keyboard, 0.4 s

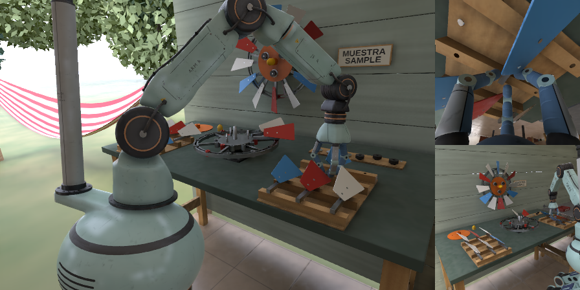R 325 349 759, -7 99 -10, 75 -1 -66, 27, tips 0 -22 147, 19 11 146, -19 11 146. Base. Camera 390, -2 31 95, 100 6 0

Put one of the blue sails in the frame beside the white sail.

> f2 w1 x25 thumb 0 3 0 index -3 -3 0 middle 3 -2 0
